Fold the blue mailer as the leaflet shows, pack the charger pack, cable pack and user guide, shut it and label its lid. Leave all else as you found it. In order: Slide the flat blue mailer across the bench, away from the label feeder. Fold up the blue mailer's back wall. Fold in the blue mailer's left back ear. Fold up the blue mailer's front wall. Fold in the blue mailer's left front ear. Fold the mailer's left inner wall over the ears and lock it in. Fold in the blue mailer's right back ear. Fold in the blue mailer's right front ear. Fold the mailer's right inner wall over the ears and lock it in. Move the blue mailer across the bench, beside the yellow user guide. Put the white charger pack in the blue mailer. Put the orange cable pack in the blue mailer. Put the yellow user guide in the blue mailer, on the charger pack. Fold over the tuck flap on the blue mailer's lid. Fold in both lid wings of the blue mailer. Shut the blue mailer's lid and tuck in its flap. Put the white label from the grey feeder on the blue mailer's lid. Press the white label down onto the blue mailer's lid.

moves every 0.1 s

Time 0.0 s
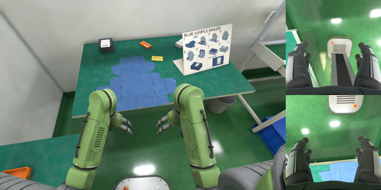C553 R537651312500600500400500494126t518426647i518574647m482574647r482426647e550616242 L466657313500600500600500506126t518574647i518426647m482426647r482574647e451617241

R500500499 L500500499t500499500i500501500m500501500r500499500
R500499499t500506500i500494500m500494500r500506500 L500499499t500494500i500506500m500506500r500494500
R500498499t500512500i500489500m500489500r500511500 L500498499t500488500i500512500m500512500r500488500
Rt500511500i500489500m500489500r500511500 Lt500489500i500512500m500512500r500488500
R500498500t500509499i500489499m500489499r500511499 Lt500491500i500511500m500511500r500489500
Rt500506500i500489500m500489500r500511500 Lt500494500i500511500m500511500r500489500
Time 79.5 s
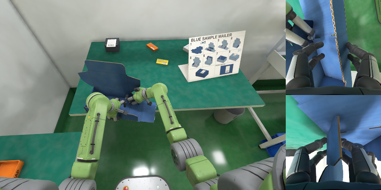C553 R478672373432566532459501409007t518478645i518501637m482501637r482483643e540631278 L466668347517590540464544418056t518539647i518467646m482467647r482549646e451624246

R478507492t500523492i500495500m500495500r500525489 Lt500490499r500475500
R484507492 Lt500489499r500470499
Rm500494499 L504499507503501498500t500488499r500465499
Rt500523491i500499499m500495498r500523489 Lt500488499r500461498
R496507491t500521493i500501501m500498500r500521491 L504499508t500488498r500457496
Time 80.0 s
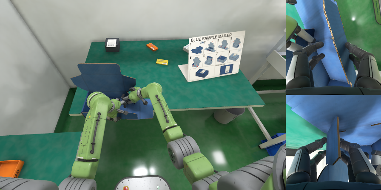C553 R471672373432566532459502409002t518478646i518496636m482499637r482484644e538630280 L466669346516591538464541417054t518537647i518467646m482467647r482553646e451624246

Rt500518494i500505503m500501502r500517493 Lt500494499i500494501m500494500r500460497
R496506492i500505503m500502502r500516493 L503495507505497497500t500496499i500493501m500493500r500460496
R497506493t500517495i500506503m500503502r500515494 L501491505506492497500t500497499i500494500r500458495
R498505493t500516495m500503502r500513495 L500488502506488497500t500497499r500456494
R499504493499500500500t500514495i500504501m500504501r500512495 L499484500506487498500t500498499m500498500r500456493
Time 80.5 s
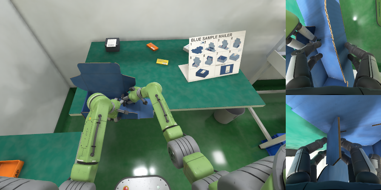C553 R471672373432567532459502409007t518478646i518501639m482501639r482485644e538630280 L466668346513590541471543414060t518536647i518461647m482461647r482549647e451624243

R499503494t500513496i500503501m500504501r500511496 L499484499505486498500r500457491
R500503494500500500500t500512496i500504501m500504501r500510496 L498484499504486498500t500502500r500459491
R501502495i500502501m500502501r500511496 L498485499504486499500t500504500r500463490
R502501496r500512495 L498487499504487499500t500505501r500467491
R512501499500499501500t500512497i500497500m500497500r500516494 L500490501504490499500r500473492
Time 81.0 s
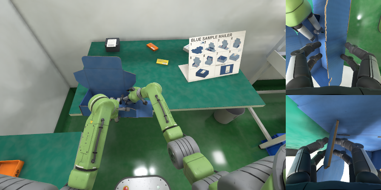C553 R472672374433567533458502409007t518482645i518506641m482506641r482482645e538630280 L463661343501588547496547412062t518538646i518460646m482460647r482527645e451622239

R525500500500498501500 L502495503502495499500r500480494
R536500501t500507498i500499500m500499500r500513495 L503497505502498499500r500487496
R539500502500498500500t500501500i500503501m500504502r500509497 L503498505502499499500r500494499
R540500504t500496502i500504502m500507503r500505499 L502500503501498500500r500502501
R540499504500498499500t500494503i500505503m500509504r500501500 L501500502r500509503
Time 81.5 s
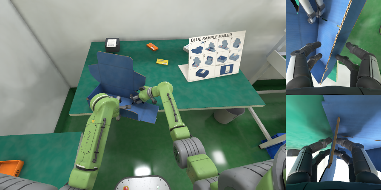C553 R485672375432566531460502408002t518489644i518507642m482505642r482487644e544630280 L464659345499587549501549413064t518540647i518460646m482460647r482514642e451622240

R539499505500498500500i500509504m500511504r500494503 L501500502500499500500r500514504
R538499505500498500500t500496501i500509503m500509503r500493502 L501499502500499500500r500519504
R538500505500498500500i500508502r500495502 L501499502500498500500r500518502
R538499505 L501499502r500513501
R538500504500498500500i500502500 L502500501500498500500
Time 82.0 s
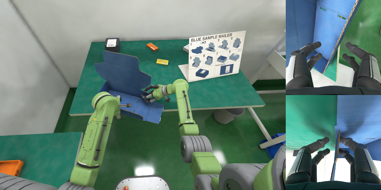C553 R505672378431566529463502407022t518482646i518520647m482517646r482482647e550629283 L464659346498588548504548412064t518540647i518460646m482460647r482535646e452622242

R537499504 L502500501r500504500
R527500503500499499500i500498499 L501499501r500502500
R512499501
Ri500497500m500499500
R499499499i500498500
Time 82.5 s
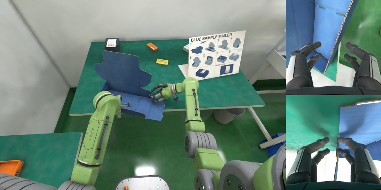C553 R518672379430566528465502406021t518482646i518520647m482519647r482482647e553628285 L464659347497588548505548412064t518540647i518460646m482460647r482540647e452622243

hold
hold
hold
L499499498
hold
hold
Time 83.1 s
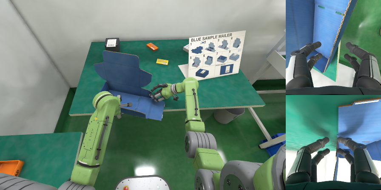C553 R517672379431567528465502406020t518482646i518518647m482518647r482482647e553628285 L464659347497588548505548412064t518540647i518460646m482460647r482540647e452622242

L500499499
hold
R498499499501502501500t500496501i500504500m500504500r500496500 L498499500501501500500t500496500i500504500m500504500r500496500
R493498497503508502500t500490501i500509500m500509500r500491500 L491498502500507500500t500495500i500505500m500505500r500495500
R488498494505514503500t500485500i500514500m500515500r500486500 L483497504500513500500t500495500m500505500r500495500
R484498493506516504500t500483500i500517500m500517500r500483500 L479496506500517500500t500499500i500501500m500501500r500499500
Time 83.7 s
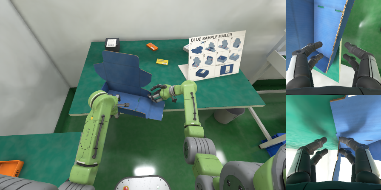C553 R515672379432564537455504411036t518473647i518526647m482526647r482474647e552631278 L461659347501588548497548412056t518536647i518464646m482464647r482536647e451622242

R483497494506514504500t500484500i500517500m500517500r500483500 L479496506499517500500t500492498i500511498m500511498r500489498
R483498497504509503500t500489500 L479497506499516500500t500498500i500503500m500503500r500498500
R482499498502505501500 L480497507499516500500t500493499i500509499m500509499r500491499
R482500499 L480497507499516501500t500502501i500497501m500497501r500503501
R482499499 L480497507499517501500
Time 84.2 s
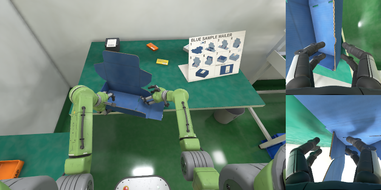C553 R506671378437559550442507419069t518457647i518542647m482542647r482458647e549635269 L451657351515588544471547416043t518530646i518471646m482471646r482529646e450621249

R483499499 L480497506500517500500
R483499498 L480497506499516500500
R482500498 L481497507499516501500
R482500498 L482498508499516501500
R483501495 L482499509498516502500
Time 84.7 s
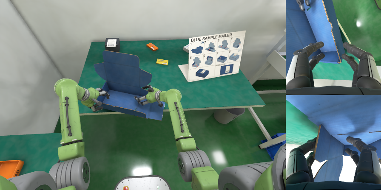C553 R497671378437559550442507419069t518457647i518542647m482542647r482458647e547635270 L441656355527589537447545428049t518533647i518467646m482467647r482533647e445619260

R485503492 L483499511497516503500
R489506491 L484500512497516503500
R493509492 L487500511497513503500
R497510494 L492500506498508502500
R499512495i500502500
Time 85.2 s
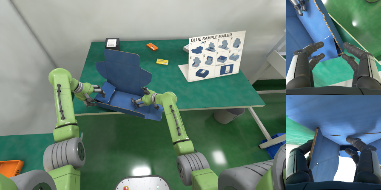C553 R492673375436559550442507419068t518457647i518540646m482543647r482455647e546636267 L434657360531592525430539441050t518533647i518467646m482467647r482533647e440614273

Rt500500499r500503499
Ri500504501
R500511497i500506501r500505499
Rr500506500
Ri500507502
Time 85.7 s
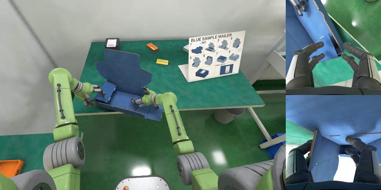C553 R492673375436558550442506419067t518457646i518540645m482543647r482454646e546636268 L434657360530592525430539441050t518533647i518467646m482467647r482533647e439614273

R500511496i500508502r500507500
Rt500501500i500500501m500499499r500503500 L499500501
R499511495t500509500i500489500m500488499r500513500 L496501504501502500500
Rt500517498i500477496m500477496r500524497 L494502507501502499500
R500511495t500521497i500470494m500471494r500533495 L496502509501502499500
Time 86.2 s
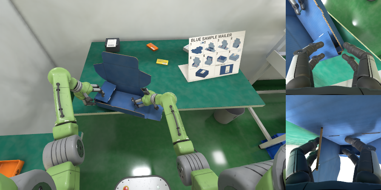C553 R492674375436558550442506419055t518463646i518534645m482528645r482462646e546636268 L432657362532592525429540443050t518533647i518467646m482467647r482533647e438614275

R500511495t500515498i500477496m500484497r500523496 L499501510
R499510494t500513498i500489499m500493499r500517497 L502501510
Rt500507500i500498502m500501502r500508499 L504502509499500501500
Rt500504500i500501503m500504502r500504500 L506506505497501504500t500498499r500499500
Rt500502500i500503503m500506502r500502500 L507509503495501507500t500497499
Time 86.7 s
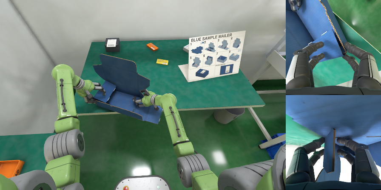C553 R492674374437558551442507419028t518472646i518517643m482518644r482471646e546636266 L433659366529593522426536443052t518535647i518467646m482467647r482534647e438613279

Rt500501500i500505503m500507502r500502500 L507510502494502510500r500498500
Ri500507503m500506502r500501501 L505510501493503510500t500498500i500501500m500501500
Rt500501500m500505501r500501500 L505510501492504511500t500496499i500506499m500507499r500493499
Rt500501501i500508503m500504501r500501500 L505511501492503510500t500493499i500510498m500511498r500489498
Rt500500501 L504512500493502510500t500494499m500509498r500490498
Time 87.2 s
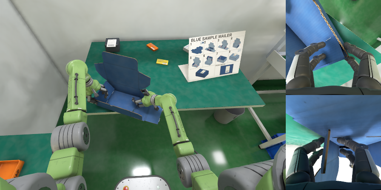C553 R492674374437559551442508419031t519470647i518517643m482526646r482467647e546636266 L435664367512599508419515443043t519532646i518474645m482472646r482532646e441611286

Ri500508503m500502500 L504514500494502509500t500496500i500503500m500503500r500493499
Ri500509503r500502500 L504516500494501508500t500499500i500498501m500498501r500497500
Rm500501500r500501500 L504516500495500506500t500501500i500495501m500496501r500499500
Rm500501500 L503516500497499504500i500495501m500496501
L503516499t500501500r500499500
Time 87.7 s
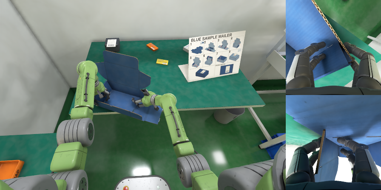C553 R492674374437559551442508419032t519469647i518517643m482528646r482466647e546636266 L435671367500600500417500444046t519533646i518471646m482470646r482534646e444611290

L502516498500500501500i500497500m500498500
L502513498500500500500t500501500i500498500r500498501
L501508498i500498500
Rm500501500 Lt500499500i500497500m500498500r500498500
Lr500497500
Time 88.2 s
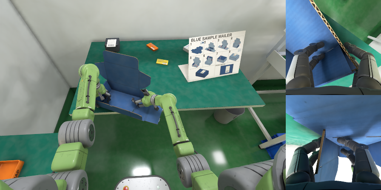C553 R492674374437559551442508419032t519469647i518517643m482529646r482466647e546636266 L435674367500600500417500444049t519534646i518468646m482468646r482535647e445613290

Lt500496500i500504500m500499500r500499500
Lt500496500i500504500r500499500
L501502499t500496500r500499500
Lt500501500i500504500r500499500
L501501499i500504500
Lr500499500
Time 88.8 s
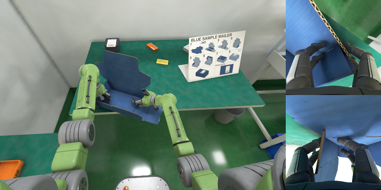C553 R492674374437558551442508419032t519469647i518517643m482529646r482466647e546636266 L435675367500600500417500444042t519532646i518474646m482467646r482536647e445613290

Li500504500
Li500504500r500499500
hold
Li500504500
Li500504500r500499500
hold
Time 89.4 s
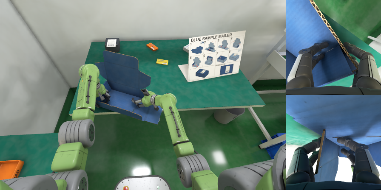C553 R492674374437559551442508419032t519469647i518517643m482529646r482466647e546636266 L435675367500600500417500444036t519532646i518480646m482467646r482537647e445613290

Li500504500
Li500504500
hold
Li500504500
Li500504500
hold
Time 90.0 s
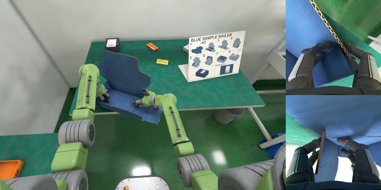C553 R492674374437559551442508419032t519469647i518517643m482529646r482466647e546636266 L435675367500600500417500444031t519532646i518486646m482467646r482537647e445613290

Li500504500
Li500504500
hold
Li500504500
Li500504500
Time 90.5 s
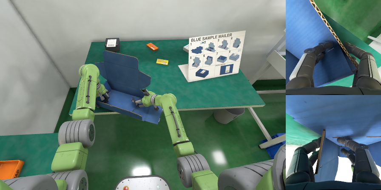C553 R492674374437559551442508419032t519469647i518517643m482529646r482466647e546636266 L435675367500600500417500444026t519532646i518491646m482467646r482537647e445613290

Li500504500
Li500502500r500499500
Lt500491498i500510495m500512498r500487498
Lt500482496i500521488m500526493r500473494
Lt500475492i500528481m500535487r500463488
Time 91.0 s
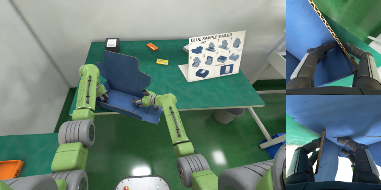C553 R492674374437559551442508419032t519469647i518517643m482529646r482466647e546636266 L435675366500600500417500444016t519530646i518498644m482471646r482535646e445613290

Li500520486m500525491r500466488
L503498501i500513491m500516494
L503497501i500514490m500506498
L502496501m500505499
L502496501i500515489
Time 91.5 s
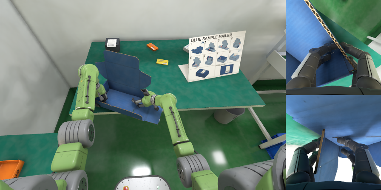C553 R492674374437559551442508419032t519469647i518517643m482529646r482465647e546636266 L434675366500600500417500444001t519524645i518507639m482487642r482529645e445613290

L502496501
L502497501i500517488m500507498
L501497501
L501497501
hold
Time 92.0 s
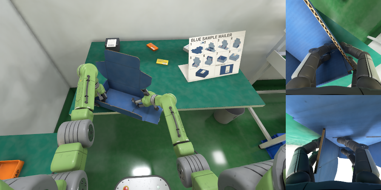C553 R492674374437559551442508419032t519469647i518517643m482529646r482465647e546636266 L434674366500600500417500444001t519522645i518506640m482486642r482527645e444612289

L500499501i500518486
L499499501
L499500501
L500501500t499487495i500517488m500505499r500477492
L501503499t499492497i500512492m500498501r500484495
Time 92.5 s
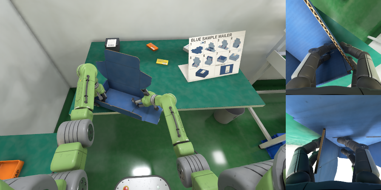C553 R492674374437558551442508419032t519469647i518517643m482529646r482465647e546636266 L433674366500600501417501444001t519522645i518505640m482485643r482526645e444612290

L502504499
L502504499t499490496i500515490m500502500r500481494
Lt499487494i500517487m500507498r500477491
Lt499485494i500520485m501511497r500474490
L502500499m501510497
Lm501509497
R499508497 Lt499491497i500511493m500505499r500485496
R499511497 L501499499t500499500i500501500m500501500r500498500
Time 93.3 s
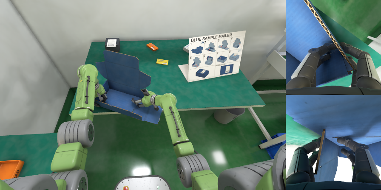C553 R492674374437559550442508419032t519469647i518517643m482529646r482465647e546636266 L434675366500600500418501443001t519522645i518506639m482485643r482526645e444613290

R499513496 L500499498t500501500i500499500m500499500r500501500
R500515496 L499499498500500500500t500501500i500498500m500498500r500501500
R500516496 Lt500502500i500497500m500498500r500501500
L500499500500501500500t500503500i500497500m500497500r500502500
L500499501500502500500t500509500i500483503m500488501r500509500
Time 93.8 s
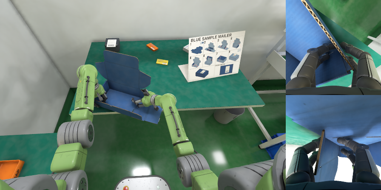C553 R492675374436558551442507419032t519469647i518517642m482529646r482466647e546636267 L433675366501600501417501444007t519525645i518502640m482482644r482529646e444613290

R500516496499499499500 L500499501500503500500t499509501i500472505m500484502r500512500
L500499501499503500500t499506501i500469505m500488502r500510500
L501499501499503500500t499501501i500477504m500493502r500503501
L501499501500503500500r500497501
L501500501500503500500r500495500
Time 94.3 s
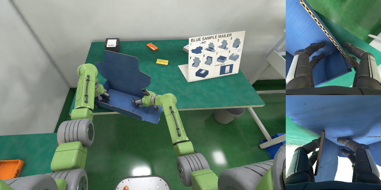C553 R492675374436558550442507419032t519469647i518517642m482529646r482466647e546636267 L433674367501600500414500448047t518533646i518470646m482467646r482538647e444613291

L500498501500503500500r500494500
L500494501i500499500r500496500
L501490501t500501500i500499500
L501488501
L501490501
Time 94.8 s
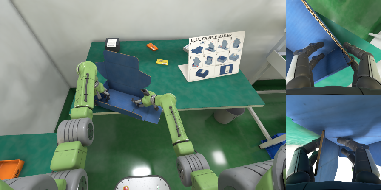C553 R492675375436558550442507419032t519469647i518517642m482529646r482466647e546636267 L434671367501600500413501451049t518533646i518468646m482467647r482533647e444611291

L501493503
L502497504
L501502503
L501504502t500498500
L500504501
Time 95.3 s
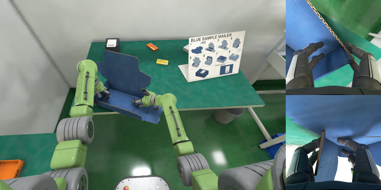C553 R492675375436558550442507419032t519469647i518517642m482529646r482466647e546636268 L434669368500600500413500451051t518535647i518467646m482467647r482533647e444610292

hold
Lt500497500
Lt500499500i500505500m500505500r500495500
Lt500501500
Lt500501500m500505500r500495500
Li500505500m500505500r500501500
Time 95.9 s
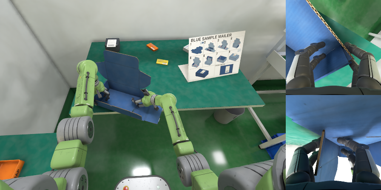C553 R492675375436558550442507419032t519469647i518517642m482529646r482466647e546636268 L434670368500600500413500451048t519535647i518472646m482471647r482530647e444610292

Li500505500m500505500r500501500
Lm500505500
Li500505500m500505500
Li500505500m500505500
Lm500505500
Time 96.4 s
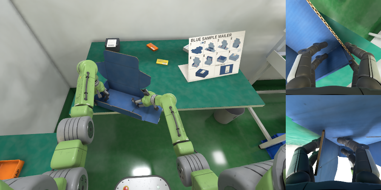C553 R492675375436558550442507419032t519469647i518517642m482529646r482466647e546636267 L434670368500600500413500451042t519536647i518478646m482478647r482531647e444610292

Li500505500m500505500
Li500505500m500505500
Lm500505500
Li500505500m500505500
Li500505500m500505500
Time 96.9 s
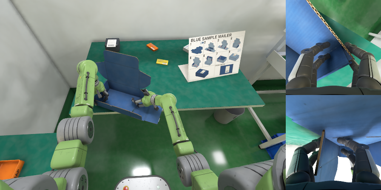C553 R492675375436558550442507419032t519469647i518517642m482529646r482466647e546636267 L434670368500600500413500451035t519536647i518484646m482485647r482531647e444610292

Lm500505500
Li500505500m500505500
Li500505500m500505500
Li500505500m500506500
Li500505500m500500499
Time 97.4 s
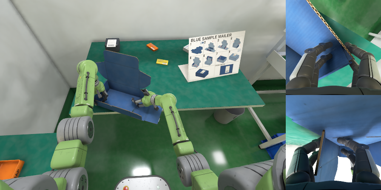C553 R492675375436558550442507419032t519469647i518517642m482529646r482466647e546636267 L434670368500600500413500451029t519536647i518491647m482491647r482531647e444610292

Lt500499500i500501500m500503499r500499500
Lt500490498i500511494m500514493r500486496
Lt500480495i500522487m500526486r500473491
Lt500474492i500529480m500534478r500465486
Li500520486r500468487
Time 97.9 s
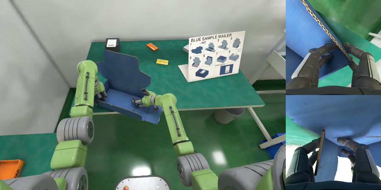C553 R492675375436558550442507419032t519469647i518517642m482529646r482466647e546636268 L434670368500600500413500451003t519528645i518509638m482495645r482525645e444610292

Lt500483494i500511492m500530480r500469487
L501499501m500529481
L500499501
L499498501i500512492r500470488
hold
L498498500
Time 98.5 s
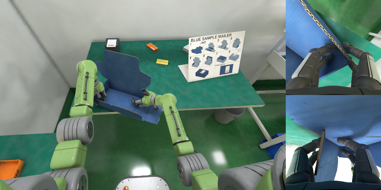C553 R492675375436558550442507419032t519469647i518517642m482529646r482466647e546636267 L434670368501600500413500452002t519527645i518509638m482495645r482524645e444610292

hold
hold
Lt499484495i500513491m500529481
R500514496t500501500i500504502r500501500
R500510497t500499500i500499500r500499500
R500506497500500499500i500501500m500501500
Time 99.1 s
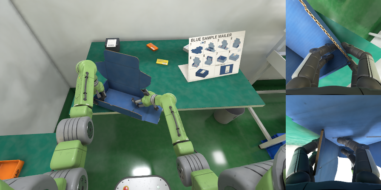C553 R492675374436558550442507419033t519468647i518517642m482529646r482465647e546636267 L434670368501600500413501451002t519527645i518508638m482495645r482524645e444610291

R500502498t500498500i500502501m500502500r500498500
R501498498t500498500i500504501m500503500r500497500 Li500514490m500529482
R501494499501500500500t500497500i500505501m500504500r500497500
R509492496t500492500i500519503m500509500r500492500
R525492490t500488499i500524503m500514500r500487499 Lm500530481
